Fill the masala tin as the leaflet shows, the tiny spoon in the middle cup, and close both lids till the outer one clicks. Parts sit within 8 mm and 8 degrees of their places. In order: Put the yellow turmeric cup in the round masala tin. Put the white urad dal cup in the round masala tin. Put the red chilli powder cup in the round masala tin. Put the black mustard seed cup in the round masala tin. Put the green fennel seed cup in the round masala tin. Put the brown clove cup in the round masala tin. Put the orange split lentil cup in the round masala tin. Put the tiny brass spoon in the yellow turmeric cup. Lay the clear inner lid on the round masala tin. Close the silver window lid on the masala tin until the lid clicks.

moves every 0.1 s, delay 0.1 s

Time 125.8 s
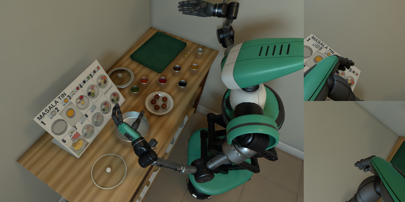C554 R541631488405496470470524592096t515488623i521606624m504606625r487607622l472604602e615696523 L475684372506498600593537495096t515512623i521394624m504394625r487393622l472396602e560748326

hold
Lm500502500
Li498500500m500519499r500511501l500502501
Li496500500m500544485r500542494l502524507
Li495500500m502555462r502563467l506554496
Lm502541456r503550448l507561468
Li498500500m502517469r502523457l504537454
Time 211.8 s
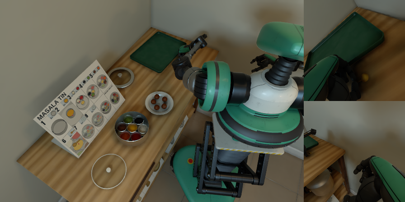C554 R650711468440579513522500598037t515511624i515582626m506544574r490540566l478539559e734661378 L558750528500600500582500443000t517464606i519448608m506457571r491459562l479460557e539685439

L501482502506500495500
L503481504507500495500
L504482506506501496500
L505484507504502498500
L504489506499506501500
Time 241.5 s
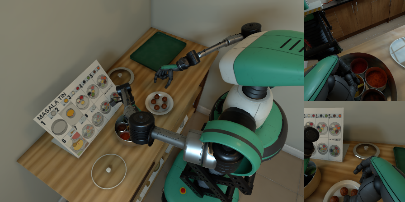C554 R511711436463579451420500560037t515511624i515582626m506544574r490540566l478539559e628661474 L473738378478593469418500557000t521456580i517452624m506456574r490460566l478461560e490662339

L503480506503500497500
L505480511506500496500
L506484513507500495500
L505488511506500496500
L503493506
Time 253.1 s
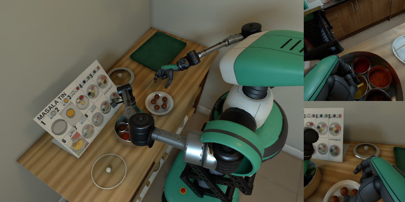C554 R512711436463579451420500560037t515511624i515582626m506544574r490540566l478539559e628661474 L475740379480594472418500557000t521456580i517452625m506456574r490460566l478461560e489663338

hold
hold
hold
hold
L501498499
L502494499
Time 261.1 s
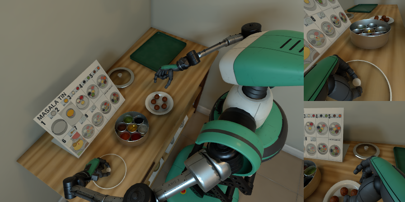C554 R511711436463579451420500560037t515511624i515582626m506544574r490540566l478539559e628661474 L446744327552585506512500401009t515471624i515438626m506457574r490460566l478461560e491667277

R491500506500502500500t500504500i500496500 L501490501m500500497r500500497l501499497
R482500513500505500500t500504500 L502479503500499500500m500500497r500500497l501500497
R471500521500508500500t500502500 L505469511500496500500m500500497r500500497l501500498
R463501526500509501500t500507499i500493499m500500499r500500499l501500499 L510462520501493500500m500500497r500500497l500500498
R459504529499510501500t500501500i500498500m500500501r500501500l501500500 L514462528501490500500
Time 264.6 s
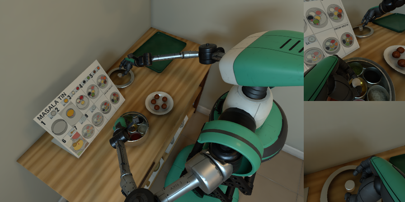C554 R452731479440577476463500593029t515517624i515577625m506544575r490540566l479539560e574680459 L472733380542585532560500420008t515470624i515439625m507455563r490457556l478459551e492660272

hold
hold
hold
R493509501 Lt500493498i501507498
R488518501t500503500i500498500 Lt500499500i500500501
R490522500t500505500i500495500 Lt500501500i500499500
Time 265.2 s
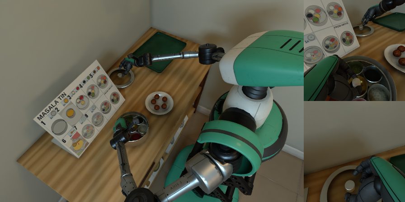C554 R451733479440577476463500593029t515517624i515577625m506544575r490540566l479539560e572681458 L472734380542585532560501420008t516470624i515438625m507455563r490457556l478459551e492660272

R496520501 Lt500502500i500499500
R499513501t500504500i500495500 Lt500502500i500498499
Rt500503500i499496500 L501499500t500503500i500497500
Rt500503500i499496500 L501489500t499508500i500491500m500501504r500501504l500500502
Rt500503500i500495500 L501478500i500493500l500501503e501489496
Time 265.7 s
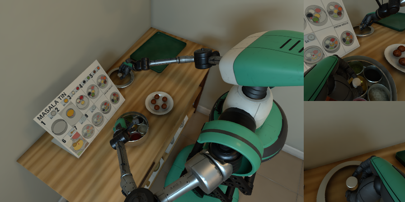C554 R448741480440577476462500593020t515522624i515571625m506544575r490540566l479539560e567683453 L472734380542585532560500420012t516472624i515435625m507455563r490457556l478459551e492660272

Rt500503500i500495500 L500473500t499504500m500500507r500502507l501502506
Rt500503500i500495500 L501476500m500500506
Rt500501500i500498500 L501486500t500499500m500500506r500499503l500500503
Rt500507499i501491498m500500498r500500498l500500499 L500495500m500500504r500500502l500500502
Rt501515496i502484495m500500497r500500497l500500497 Lr500500502l500500502
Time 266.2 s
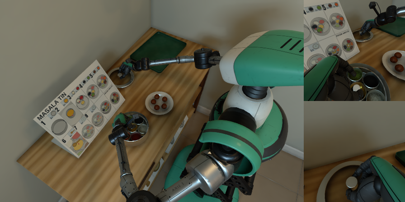C554 R448741480440577476463500593016t515525624i515567626m506543575r490540566l479539560e567683453 L473724380542585532560501420021t515479624i515428625m507456571r490459563l479461557e493656269

Rt501519495i503480493m500500497l501500497 Lr500501502
R501498500m500500497r500500497 L500498498
R501488499t502520494i504480493m500500497r500500497l501501497 L499493490
R503477497m500500497r500500497 L497486480501500499500
R513468488500500500500m500500497r500500497l500500498e521492522 L495479468502500498500
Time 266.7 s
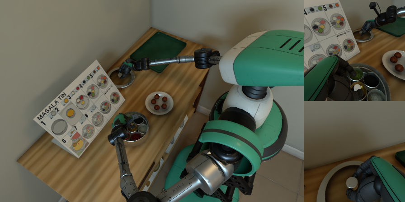C554 R449740480441577476463500593013t514526624i515565625m506544570r490540562l479539556e568683454 L472722378542585532560500420021t515478624i515428625m507456574r490459566l479461559e494656268

R525466478i502480493m500500497r500500497l500500498e532493527 L494477458502500497500
R532467472e535495525 L492478452502500496500
R534470470m500500497r500501498l500501498e533496520 L492482449502501496500
R534472468e529495516 L491489448502501497500
R532473466e525494512 L491495449502500497500
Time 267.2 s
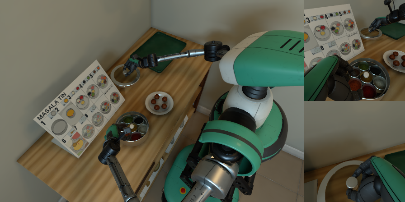C554 R461723468440577477463499593013t514526624i516565625m506544566r490540558l479540553e583680465 L468712357546582535560500420021t515478624i515428625m507456574r490459566l479461559e507652253

R530475462t503520494m500501498r499501499l500501499e519496508 L493500458502500497500
R527477459e513497505 L495502471
R524481456e506500502 L497502485
R521483454r500501499e499502499 L499500495500500499500
R518487451e492505496 L500500500
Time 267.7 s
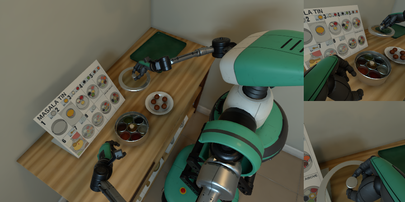C554 R476710448440577477463499593014t515526624i516565625m506545563r490541557l478541551e593678469 L464711338548579537560500420021t515478624i515428625m507456574r490459566l479461559e515650247

R514490448e485507492
R508494446e477510486
R504498445e472512481
R500503446e469514477
R496506447e467514473
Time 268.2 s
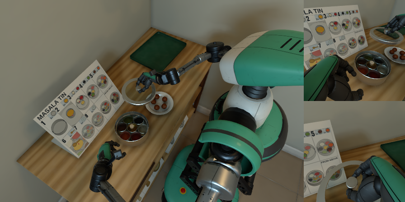C554 R482706420440577477463499593014t515526624i516565625m506545563r490542556l478541551e584682463 L464711338549579537560500420021t515478624i515428625m507456574r490459566l479461559e515650247

R493509447e467513469
R491511448e469511466
R489512450e472510465
R489513454e475508465
R490511464e481506471
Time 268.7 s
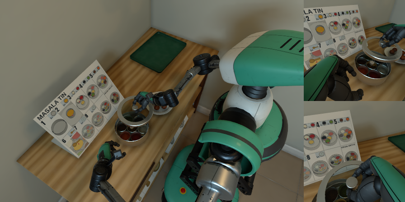C554 R477712393441577476463500593014t515526624i516565625m506545563r490542556l478541551e566689447 L464711338549579537560500420021t515478624i515428625m507456574r490459566l479461559e515650247

R493507475e488504479
R497504487e494502489
hold
hold
Rt504520494r500501499
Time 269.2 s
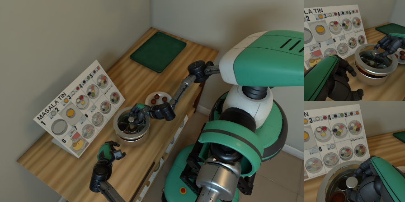C554 R474716381441577476463500593014t515526624i516565625m506545563r490542556l478541551e560691437 L464711338549579537560500420021t515478624i515428625m507456574r490459566l479461559e515650247

hold
hold
R498509502
R496518503
R497520503
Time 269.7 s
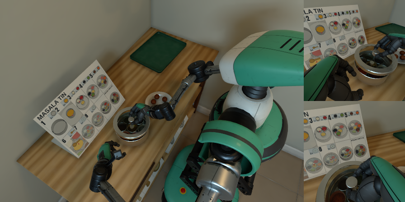C554 R473717381441577476463500593014t516526624i516565625m506545563r490543556l478541551e561691437 L464711338549579537560500420021t515478624i515428625m507456574r490459566l479461559e515650247

R499517502
R500514501
R500512500e502502500
R501510499e501501500
R501508500e501501500
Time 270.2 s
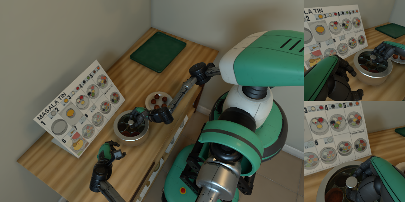C554 R472726382441577476463500593014t516526624i515565625m506545563r490543556l478541551e563694436 L464711338549579537560500420021t515478624i515428625m507456574r490459566l479461559e515650247

R500507500
R499510500
R499512500t500520494
R499514500
hold
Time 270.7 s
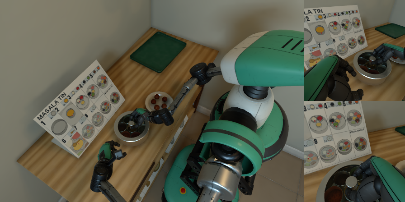C554 R473729382439576476463499593014t517526624i516564625m506545563r490543556l478541551e563695436 L465710338549579537560500420021t515478624i515428625m507456574r490459566l479461559e515650247

L498501500
hold
R499513499
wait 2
R498510499
R498507499
R499503499
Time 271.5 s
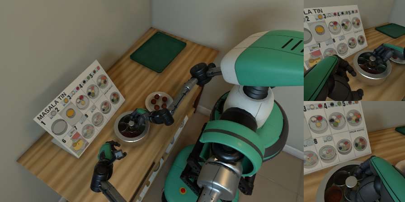C554 R473729382439576476463499593014t518526624i516564625m506545563r490543556l478541551e563695436 L465711338549579537560500420021t515478624i515428625m507456574r490459566l479461559e515650247

R499500499
R499498500
R499496500
R499496500
hold
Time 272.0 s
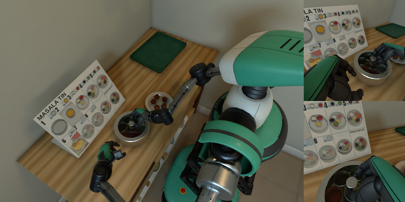C554 R473728382441577476463500593014t515526624i515565625m506545563r490543556l478541551e563695436 L464711338549579537560500420021t515478624i515428625m507456574r490459566l479461559e515650247

hold
hold
Rt503520494
R501497499e507510495
Re515522488
R501496499499500501500e519527482
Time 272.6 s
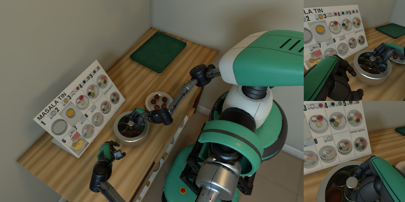C554 R472728382441577476463500593014t515526624i515565625m506545563r490543556l478541551e564696435 L464711338549579537560500420021t515478624i515428625m507456574r490459566l479461559e515650247

Re520526479
R501496499e520524476
Rt505520494e520522473
R501496500e520520471
R501496500e518516472
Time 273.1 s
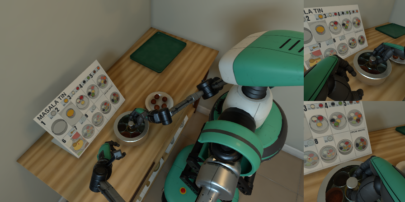C554 R472728382441577476463501593014t514526624i515565625m506545563r490543556l478541551e574710423 L464711338549579537560500420021t515478624i515428625m507456574r490459566l479461559e515650247

Re511509482
hold
Rt506520494
hold
hold
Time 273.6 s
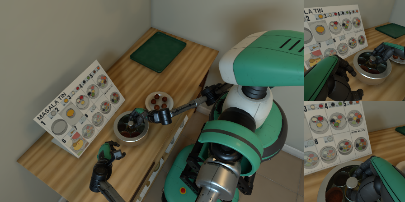C554 R472728382441577476463500593014t514526624i515565625m506545563r490543556l478541551e579714415 L464711338549579537560500420021t515478624i515428625m507456574r490459566l479461559e515650247

hold
hold
R502497500
R503498501t504515496i502485495
Rt502505499i501495499
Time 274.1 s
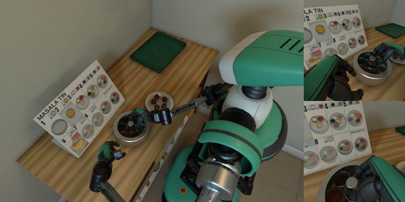C554 R472728382441577476463500593014t515526624i515565625m506545563r490543556l478541551e579714415 L464711338549579537560500420021t515478624i515428625m507456574r490459566l479461559e515650247

R502498500t500499500i500501500
Rt500499500i500501500
Rt500498500i500502500
Rt500498500i500502500
Rt500494500i500506500m500500502r500499501l500499501
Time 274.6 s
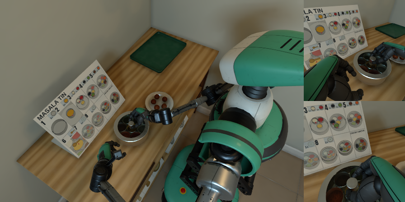C554 R473727382440576476463500593017t515524624i515568626m506545563r490543556l478541551e579714415 L464711338549579537560500420021t515478624i515428625m507456574r490459566l479461559e515650247

Rt500493500i500508500m500499506r500499502l500499504
Rt500495500r500498506l500499503
Rm500500506r500499504l501499506
Rm500500506
Rr500498503l501499504
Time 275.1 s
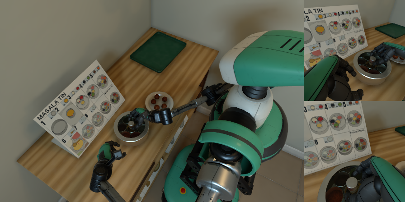C554 R473728382440577476463500593027t515518624i515576626m506544570r490541561l478540556e579714415 L464711338549579537560500420021t515478624i515428625m507456574r490459566l479461559e515650247

R500498500r500498503l500500502
R500489500r500499503
R503479501t500497500i500503500l500500501
R513470503t500492500i500508500r500501501
R524465505t500491500i500508500r500501501
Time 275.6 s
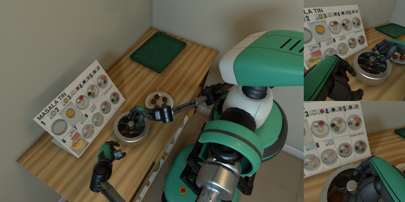C554 R474722382441577476463500593030t515516624i515578626m506544574r490539564l478539560e579714415 L464711338549579537560500420021t515478624i515428625m507456574r490459566l479461559e515650247

R533466506t500494500r500501501e509502510
R538469507
R540471507i500501500r500500501
R538473507
R530479506
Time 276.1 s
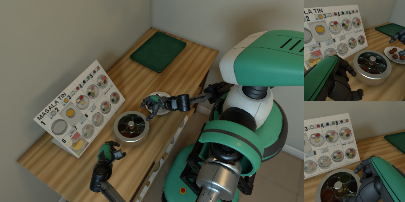C554 R493704385440576476463500593041t515508624i515585626m506544574r490540566l479539560e584715419 L464711338549579537560500420021t515478624i515428625m507456574r490459566l479461559e515650247

R521485504
R511492502
hold
hold
hold
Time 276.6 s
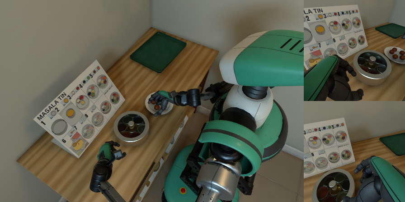C554 R500699386441577476463500593041t515508624i515585626m506544574r490540566l479539560e586716420 L464711338549579537560500420021t515478624i515428625m507456574r490459566l479461559e515650247

hold
hold
hold
hold
hold
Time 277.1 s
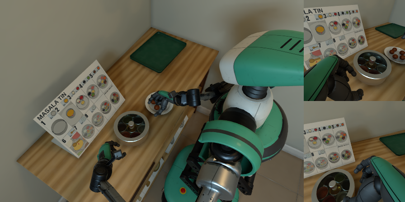C554 R500699386441577476463500593041t515508624i515585626m506544574r490540566l479539560e586716420 L464711338549579537560500420021t515478624i515428625m507456574r490459566l479461559e515650247

done
